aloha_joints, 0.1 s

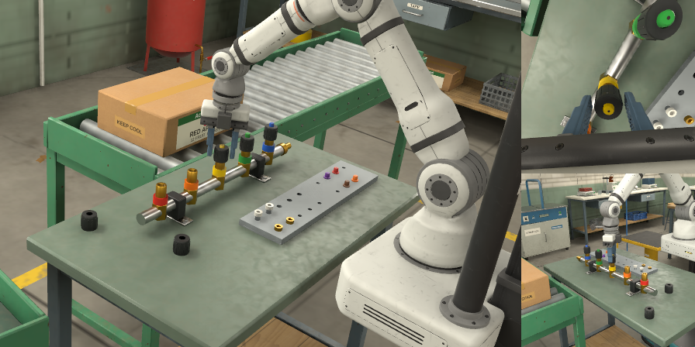R joints -3 36 97 0 47 -125, 621 29 121, 0 0 -100, -79 -61 0, 43. Torso joints 520. Base. Camera -378 1245 866, 52 -73 -45, -77 -63 12
[-0.050, 0.633, 1.695, 0.005, 0.816, -2.180, 0.39, 0.520, 0.000, 0.000, 0.000]

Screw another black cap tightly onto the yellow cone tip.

[-0.050, 0.632, 1.694, 0.001, 0.818, -2.176, 0.18, 0.520, 0.000, 0.000, 0.000]
